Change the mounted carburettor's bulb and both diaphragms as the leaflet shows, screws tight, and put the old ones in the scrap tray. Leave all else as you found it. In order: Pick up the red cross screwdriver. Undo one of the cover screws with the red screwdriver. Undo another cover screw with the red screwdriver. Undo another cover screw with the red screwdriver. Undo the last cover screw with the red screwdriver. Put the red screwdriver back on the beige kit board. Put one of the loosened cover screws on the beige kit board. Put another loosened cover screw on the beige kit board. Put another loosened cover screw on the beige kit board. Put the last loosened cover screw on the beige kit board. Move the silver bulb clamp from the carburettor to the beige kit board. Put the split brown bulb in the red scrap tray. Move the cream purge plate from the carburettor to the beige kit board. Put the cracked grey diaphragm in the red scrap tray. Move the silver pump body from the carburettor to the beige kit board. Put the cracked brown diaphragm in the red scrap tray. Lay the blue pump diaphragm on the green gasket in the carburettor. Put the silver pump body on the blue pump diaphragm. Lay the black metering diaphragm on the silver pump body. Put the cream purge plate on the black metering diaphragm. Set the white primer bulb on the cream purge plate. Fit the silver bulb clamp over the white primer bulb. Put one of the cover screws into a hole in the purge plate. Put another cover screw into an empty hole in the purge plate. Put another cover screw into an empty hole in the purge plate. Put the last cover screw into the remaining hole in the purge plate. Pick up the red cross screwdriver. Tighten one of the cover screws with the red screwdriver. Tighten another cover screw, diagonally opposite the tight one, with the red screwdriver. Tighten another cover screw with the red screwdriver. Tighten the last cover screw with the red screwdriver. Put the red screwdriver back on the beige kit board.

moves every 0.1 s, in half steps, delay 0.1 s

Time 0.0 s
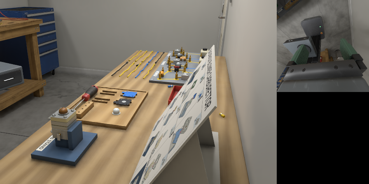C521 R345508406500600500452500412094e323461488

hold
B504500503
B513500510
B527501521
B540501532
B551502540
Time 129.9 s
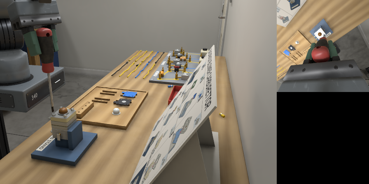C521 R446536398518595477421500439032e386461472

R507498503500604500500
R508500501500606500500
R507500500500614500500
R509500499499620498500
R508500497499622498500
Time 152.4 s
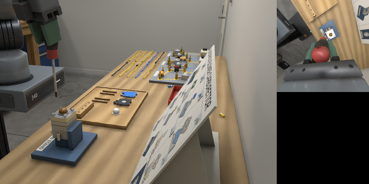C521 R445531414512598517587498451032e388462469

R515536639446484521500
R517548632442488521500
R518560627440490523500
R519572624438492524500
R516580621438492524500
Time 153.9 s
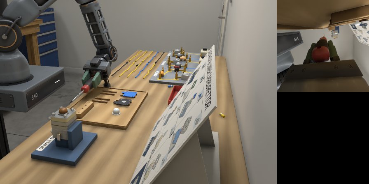C521 R451587483476536410597500474032e433491511

R500534500
R500528500
R500518500
hold
hold
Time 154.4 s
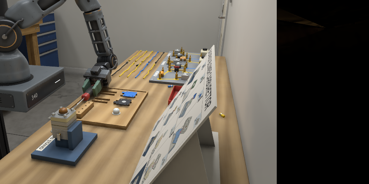C521 R451593483476535410597501474032e436496513

hold
R499500498500502500516
hold
R500500500
hold
hold
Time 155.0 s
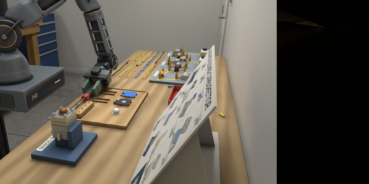C521 R451593483475536410596501473041e437496513

hold
hold
hold
R500486500
R500472500
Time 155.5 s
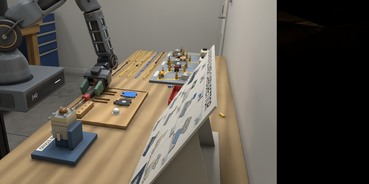C521 R451592483475535410596501473048e436496512

R500452500
R500440493503498500500
R498448470515496504500
R496464439529494506500
R495474410543490509500
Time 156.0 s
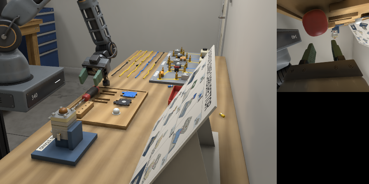C521 R451580477476545414597506476048e428482503

R494478394553484509500
R492480388556480510500
R491480386557478509500
R492480388556476507500
R493480390556476502500
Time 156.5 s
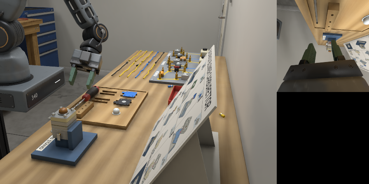C521 R449575448484580442598521500048e408466479

R495480396552474500500
R496480400548474498500
R496480405544474496500
R495480403544474493500
R497482409541474493500
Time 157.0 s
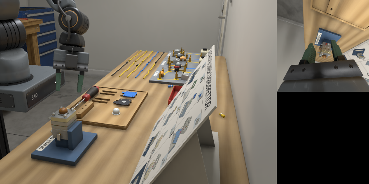C521 R448569422494598479594512530048e399464467

R497488419536476492500
R498498438527480493500
R497508465517488496500
R500512486
R500508497
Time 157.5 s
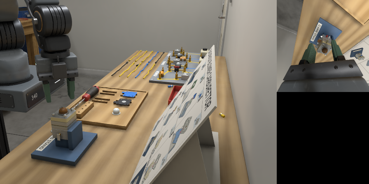C521 R448569408500600500590500544048e401468457

R500502500500500500500
hold
hold
R500510500500500500468
R500520500
R500524500
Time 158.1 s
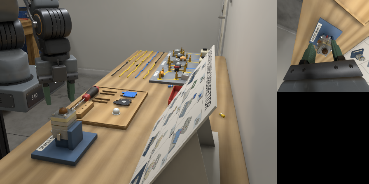C521 R448571408500600500590500545048e402468456

R500522500
R500514500
hold
hold
hold
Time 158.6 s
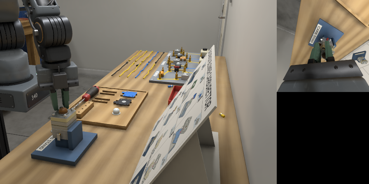C521 R448574408500600500590500545016e403469454

hold
hold
R500500500500500500497
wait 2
R500500500500500500497
R500500500500500500497
R500500500500500500497
hold
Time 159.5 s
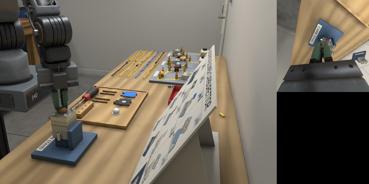C521 R448575408500600500590500545009e403469454

R500500500500500500497
hold
hold
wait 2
R500486500
R500468500
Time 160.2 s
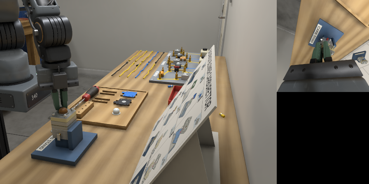C521 R448574408500600500590500545008e403469455

R500448500
R501436504
R504448527
R506472554
R509506582
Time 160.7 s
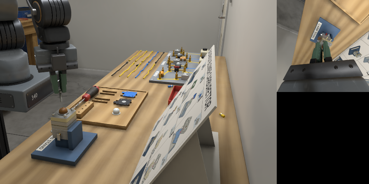C521 R448562411501600500590500544008e397465463

R513530601
R515550614
R514560617
R513564616
R512560607
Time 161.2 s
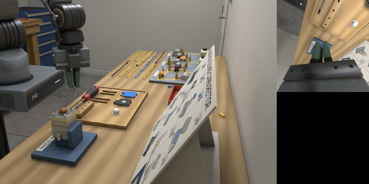C521 R451572439500600500590500545008e399464470

R509552586
R507542561
R504534534
R502526516
R501514504
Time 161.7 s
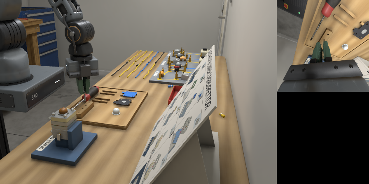C521 R453584456500600500590500545008e406466472

hold
hold
hold
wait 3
R500508500498500501500
R500514500497498500500
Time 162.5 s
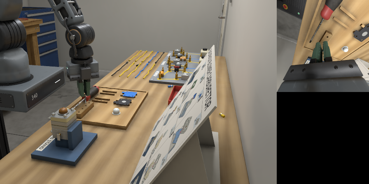C521 R453585457500600500590500544008e406466472

R501516502
R500516500
hold
hold
hold
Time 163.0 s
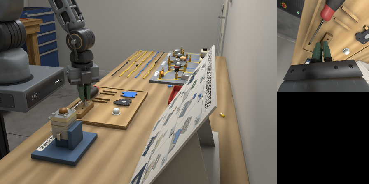C521 R453588457501600499589500545008e409467471

R500506500
R500512500
R500516500
R500514500
hold
R500502500
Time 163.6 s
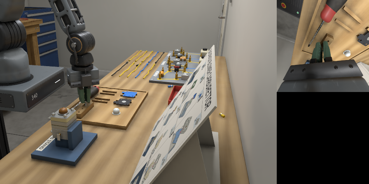C521 R453592457500600499589500545008e412468470

hold
hold
R500500500500500500508
hold
hold
hold
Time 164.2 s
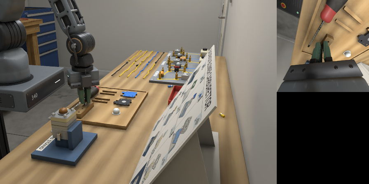C521 R453592457501600499589500545016e412468470

hold
hold
R500488500
R501474494500504500500
R504460475500520500500
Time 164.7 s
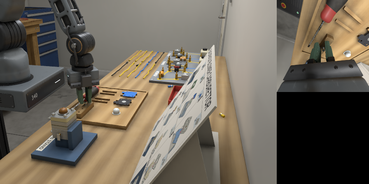C521 R453590457501600499589500545016e410467471

R506454449500540500500
R508450418500564500500
R512448399500580500500
R514446385500590500500
R515448382500592500500
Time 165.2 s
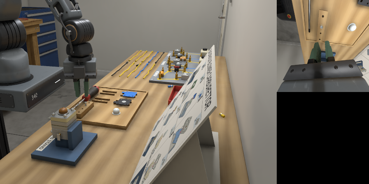C521 R455577438500600499600500496016e404466466

R514454380500592500500
R513464386500586500500
R511480401500576500500
R510492420500562500500
R505506452500538500500
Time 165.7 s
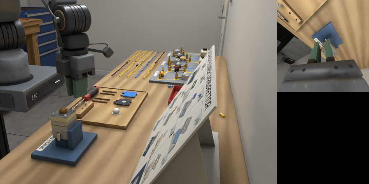C521 R459568410500600500569500428016e407470455

R502512479500518500500
R501510494
hold
R500502500
hold
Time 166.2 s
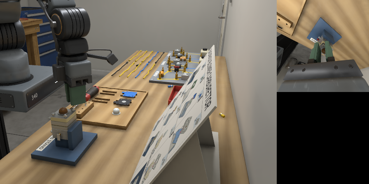C521 R459570405500600500560500420016e408472453

R501502502
R500510500
R500518500
R500522500
R500522500
R500514500
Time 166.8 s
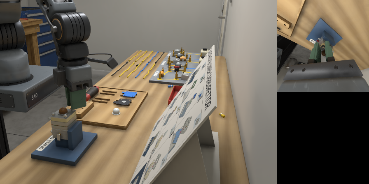C521 R459573405500600500560500420016e410473451

R500506500
hold
hold
R500500500500500500497
hold
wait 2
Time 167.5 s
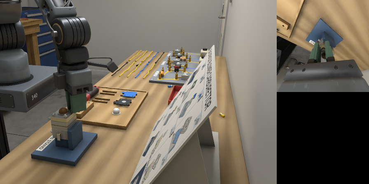C521 R459575405500600500560500420014e410473451

R500498500500500500497
hold
R500500500500500500497
hold
hold
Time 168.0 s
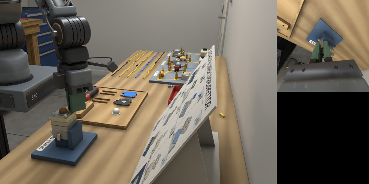C521 R459574405500600500560500420008e410473451

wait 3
R500488500
R500472500
R500450500
R500438503
R500442514
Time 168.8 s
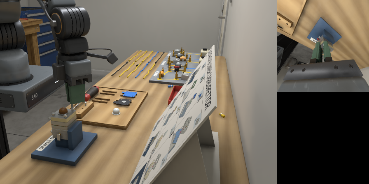C521 R459565405500600500560500420008e407470454

R501460533
R502490565
R500516593
R499536613
R499548620
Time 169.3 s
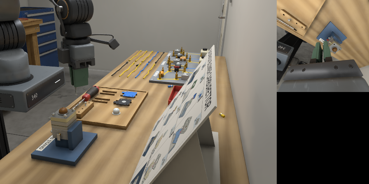C521 R459564424500600500560500420008e402466464

R498554619
R499554616
R500552610
R499550603
R500544583
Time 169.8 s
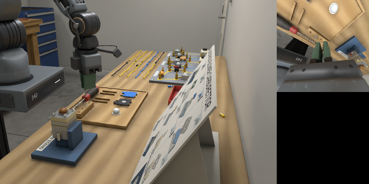C521 R458578454500600500560500420008e404465472

R500536559
R499530533
R500522514
R501512504
hold
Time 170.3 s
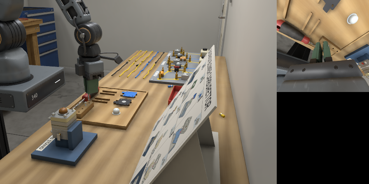C521 R458585462500600500560500420008e409467473

hold
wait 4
R500508500498500501500
R500514500498500504500
R500518500
R500516500
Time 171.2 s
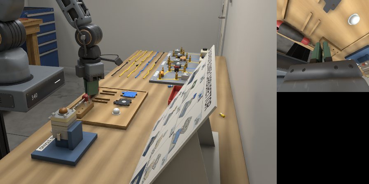C521 R458587462499600500560500420008e411468473

hold
hold
hold
R500506500
R502512499
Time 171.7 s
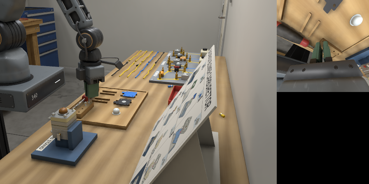C521 R458589462499600500560500420008e413469473

R502516499
R500514500
hold
R500502500
hold
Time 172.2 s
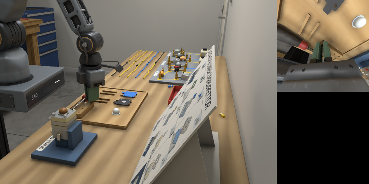C521 R458592462499600500560500420008e415470472

hold
R500500500500500500508
hold
hold
hold
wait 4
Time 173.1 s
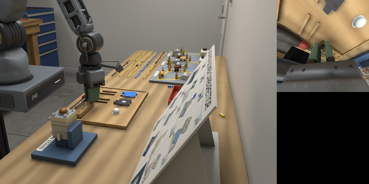C521 R458592462499600500560500420016e415470472

R500486500
R500472493500504500500
R498460470499522498500
R497454441499544498500
R497450409500564500500
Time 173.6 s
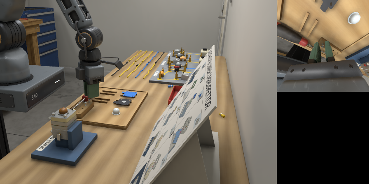C521 R458585458499600499551500414016e409467471

R495450389500578500500
R495452379500584500500
R494452377499588498500
R494458377497588500500
R495466374498590501500
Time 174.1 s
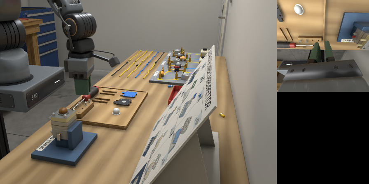C521 R457572429500600500481500402016e404467463

R495476371500592500500
R496486373500590500500
R495494386498580501500
R496500405498566501500
R499508442497542500500
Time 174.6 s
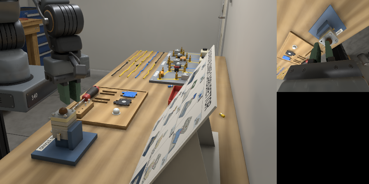C521 R456567397500600501418500443016e408473448

R500514473499520498500
R501512494500506500500
hold
R500502500
hold
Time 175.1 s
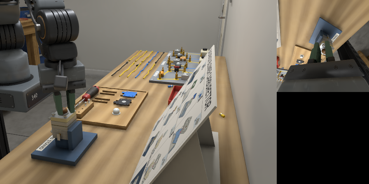C521 R456569391500600500411500455016e409475446

hold
hold
hold
R500508500
R500518500
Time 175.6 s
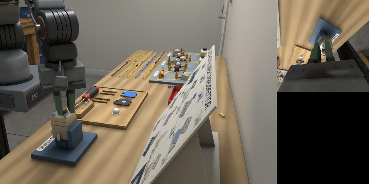C521 R456570391500600500411500455016e409475445

R500524500
R500524500
hold
R501504502
hold
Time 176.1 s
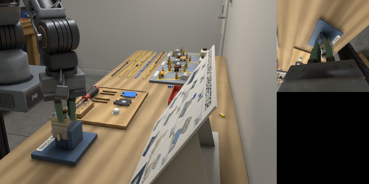C521 R456574391500600500411500455016e410477444

hold
R500500500500500500497
hold
hold
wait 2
R500500500500500500497
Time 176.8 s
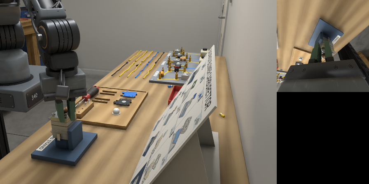C521 R456574391500600500411500455013e410477444

hold
R500500500500500500497
hold
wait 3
R500488500
R500472500
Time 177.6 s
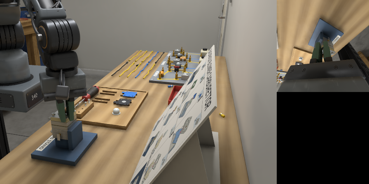C521 R456574391500600500411500455008e410477444

R500450500
R500436503
R499442516
R500456534
R500482569
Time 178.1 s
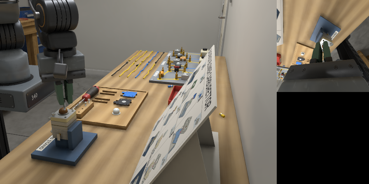C521 R456561394500600500411500455008e405471451

R498502602
R497518617
R496526616
R497542610
R498558604
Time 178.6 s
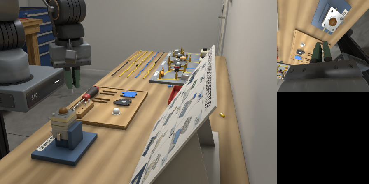C521 R455564420500600500411500455008e400465464

R498568597
R498568587
R498560570
R499548550
R498536526
